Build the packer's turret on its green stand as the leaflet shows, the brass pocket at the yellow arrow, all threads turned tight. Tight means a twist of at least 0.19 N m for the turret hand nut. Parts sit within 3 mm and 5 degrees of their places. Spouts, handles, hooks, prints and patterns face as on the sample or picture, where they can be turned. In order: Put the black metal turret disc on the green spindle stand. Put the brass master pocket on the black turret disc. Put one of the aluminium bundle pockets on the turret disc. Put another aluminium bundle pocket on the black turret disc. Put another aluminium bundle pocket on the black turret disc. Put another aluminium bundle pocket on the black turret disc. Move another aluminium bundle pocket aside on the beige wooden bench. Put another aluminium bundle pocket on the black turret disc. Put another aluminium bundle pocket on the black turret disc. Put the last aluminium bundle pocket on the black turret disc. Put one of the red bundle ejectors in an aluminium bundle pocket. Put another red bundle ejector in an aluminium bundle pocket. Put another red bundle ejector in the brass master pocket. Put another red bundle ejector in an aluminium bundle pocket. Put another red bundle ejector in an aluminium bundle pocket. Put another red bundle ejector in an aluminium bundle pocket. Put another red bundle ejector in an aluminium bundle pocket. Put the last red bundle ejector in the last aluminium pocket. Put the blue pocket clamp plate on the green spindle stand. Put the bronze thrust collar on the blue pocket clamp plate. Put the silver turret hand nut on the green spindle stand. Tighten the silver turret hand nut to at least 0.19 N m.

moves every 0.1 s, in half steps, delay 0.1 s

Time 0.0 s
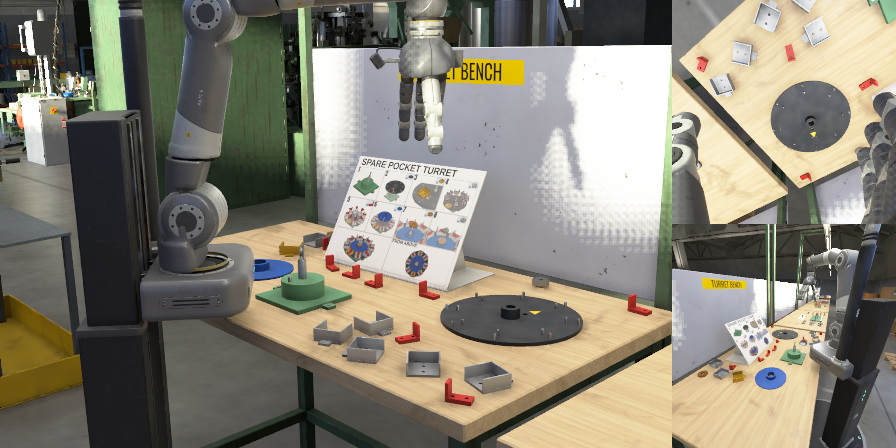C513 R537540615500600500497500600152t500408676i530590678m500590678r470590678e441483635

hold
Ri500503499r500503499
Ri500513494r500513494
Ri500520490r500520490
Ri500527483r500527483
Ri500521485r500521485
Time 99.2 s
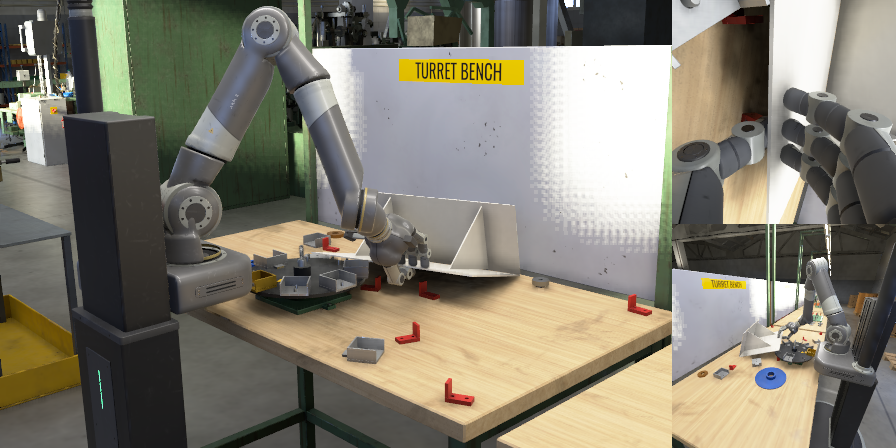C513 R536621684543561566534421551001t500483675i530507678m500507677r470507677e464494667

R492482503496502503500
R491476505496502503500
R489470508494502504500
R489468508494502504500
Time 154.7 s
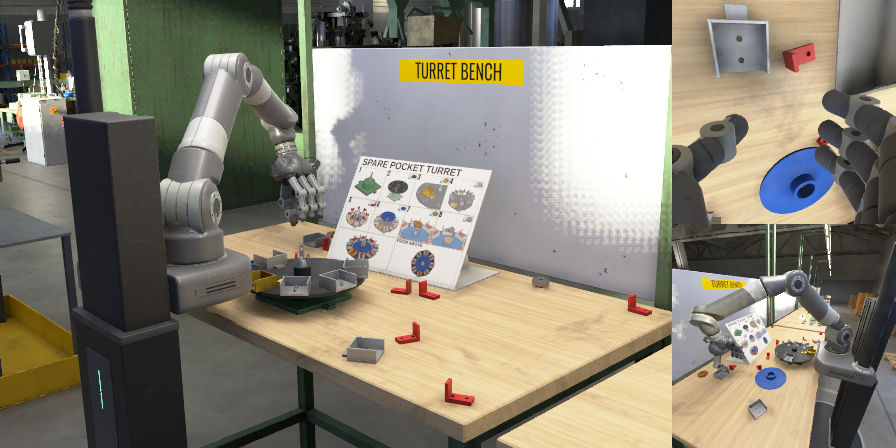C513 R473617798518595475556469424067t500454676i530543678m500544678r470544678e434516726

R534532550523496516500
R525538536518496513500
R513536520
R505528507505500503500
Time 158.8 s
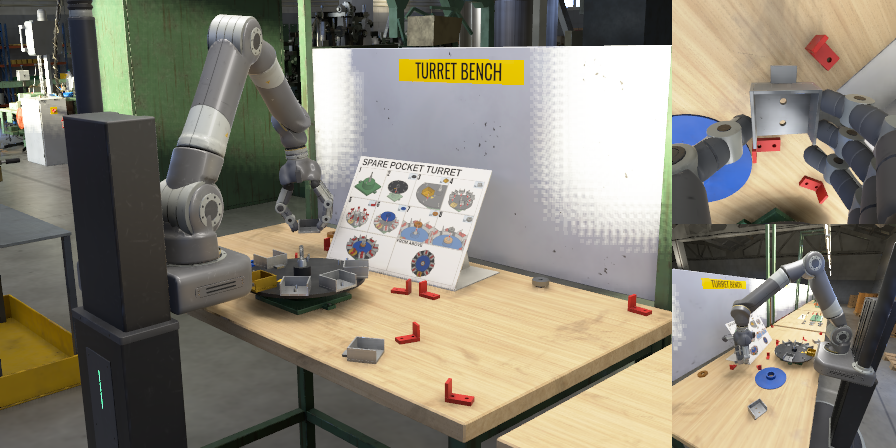C513 R477617776513599500599487500055t500460675i530538678m500539678r470532677e443496697

R505492462499464502500
R507492463500464500500
R507494463500464500500
R507494463500464500500
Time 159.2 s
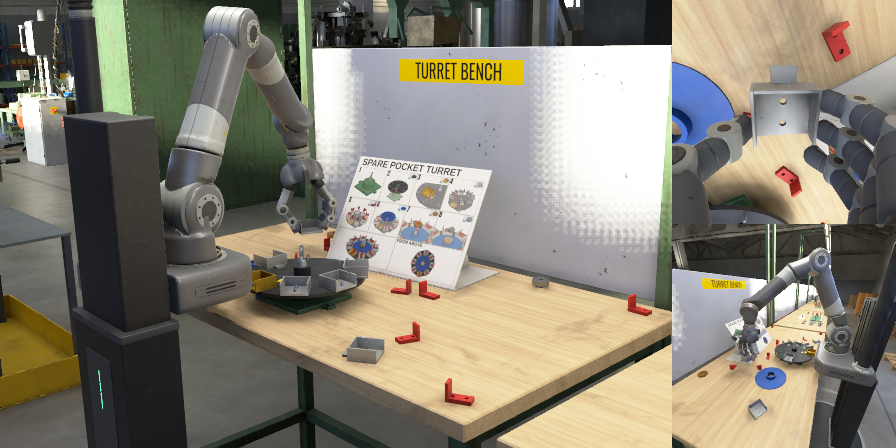C513 R478615768512599504595487528055t500460675i530538678m500539678r470532677e442492689

R507492463500466500500
R507492463499466502500
R508492464499464502500
R508494464500462500500
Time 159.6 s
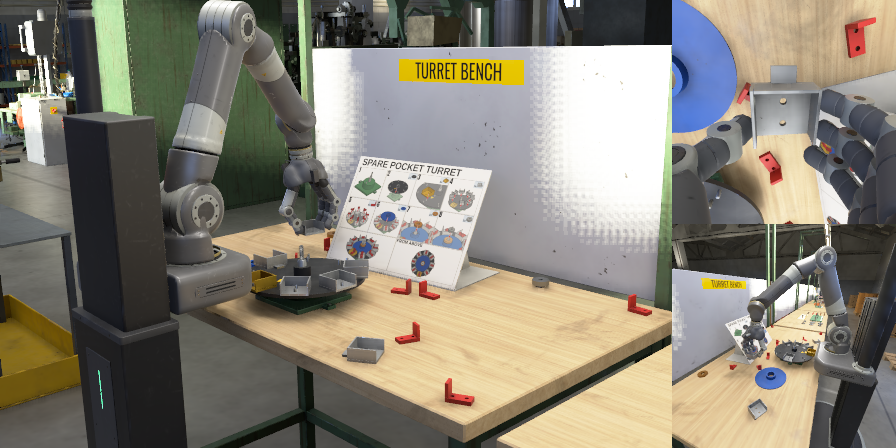C513 R479614760510599507584488553055t500460675i530538678m500539678r470532677e441489681

R508494464500464500500
R508492466500464500500
R509492467500464500500
R510494465500464500500
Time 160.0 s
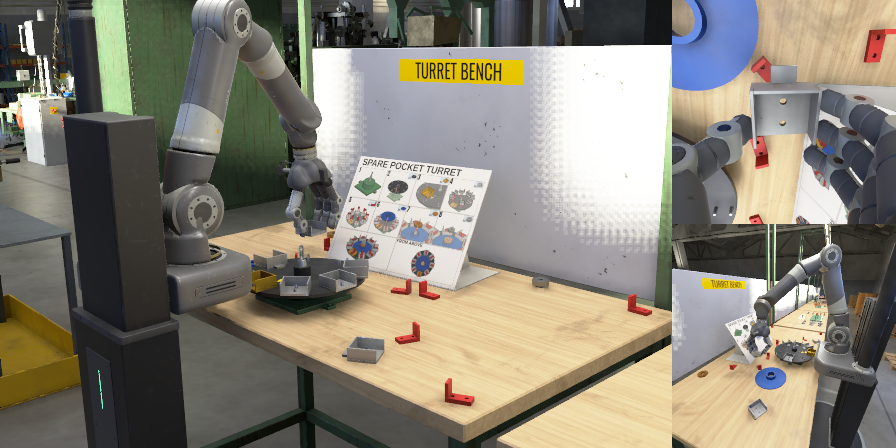C513 R481612752508599510566487574055t500460675i530538678m500539678r470532677e439486675

R508494464499464502500
R510492465499464502500
R513494464500464500500
R513494464500462500500
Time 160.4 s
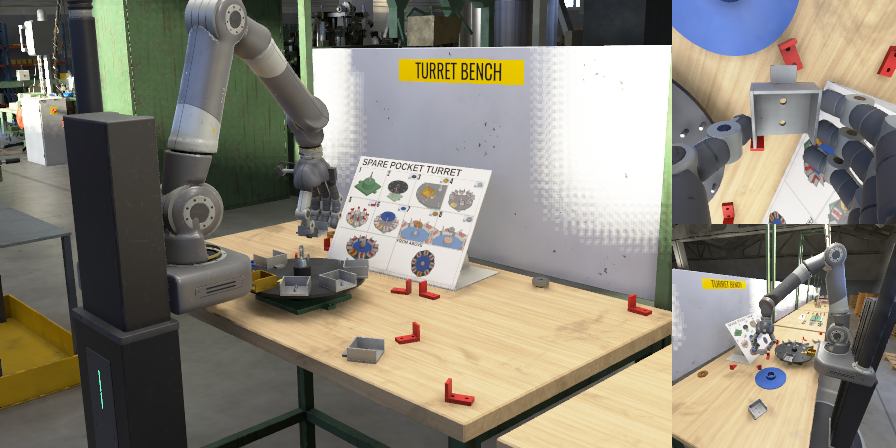C513 R483611744504599512543487589055t500460675i530538678m500539678r470532677e437485669

R513492464500462500500
R513492464499464502500
R513492464499464502500
R516494463500464500500
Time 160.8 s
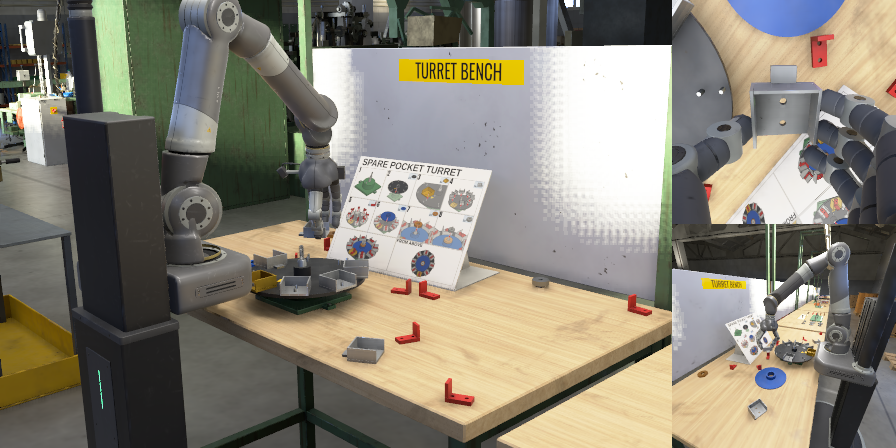C513 R486609736500599513516487598055t500460675i530538678m500539678r470532677e435484665

R516494461498464499500
R517492464498464499500
R520492463500462500500
R521492461500462500500
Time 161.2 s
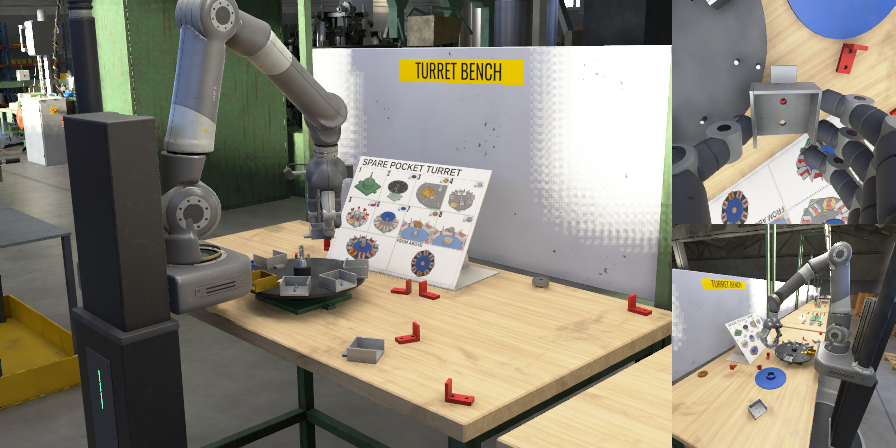C513 R490608728497599513489487599055t500460675i530538678m500539678r470532677e433483663

R524492460499464502500
R526492459499464502500
R529496458500464500500
R527500458498464499500
